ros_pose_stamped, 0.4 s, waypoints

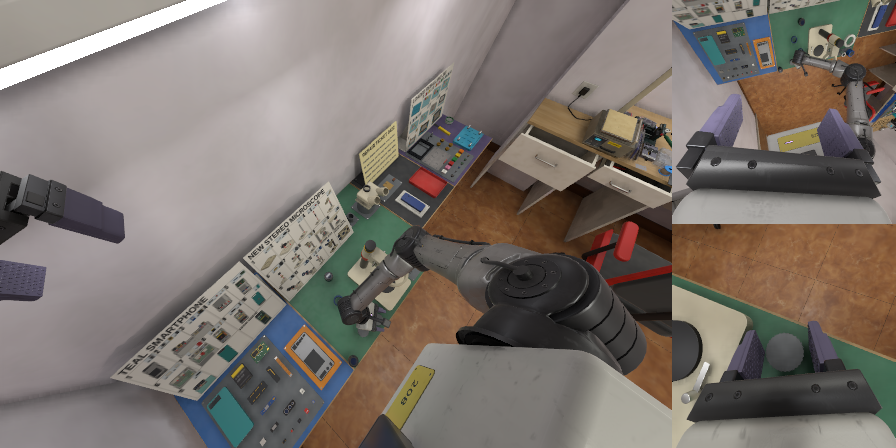R 123 -208 30, -61 -38 -70, -53 85 0, 56. L 460 83 753, -16 -22 -96, -26 -93 26, 94. Base. Camera 203 -47 971, 31 -34 -89, -74 -68 0
right_pose: {position: {x: 0.1231, y: -0.2082, z: 0.0296}, orientation: {x: 0.252, y: -0.886, z: 0.108, w: 0.375}}
right_gripper: {position: 0.0556}
left_pose: {position: {x: 0.4598, y: 0.0833, z: 0.7530}, orientation: {x: 0.980, y: -0.143, z: -0.066, w: 0.124}}
left_gripper: {position: 0.0940}
base: {forward: 0.0000, left: 0.0000, turn_left: 0.000}

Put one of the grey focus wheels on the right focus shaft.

right_pose: {position: {x: 0.1222, y: -0.2090, z: 0.0295}, orientation: {x: 0.252, y: -0.886, z: 0.108, w: 0.375}}
right_gripper: {position: 0.0266}
base: {forward: 0.0001, left: 0.0000, turn_left: 0.000}
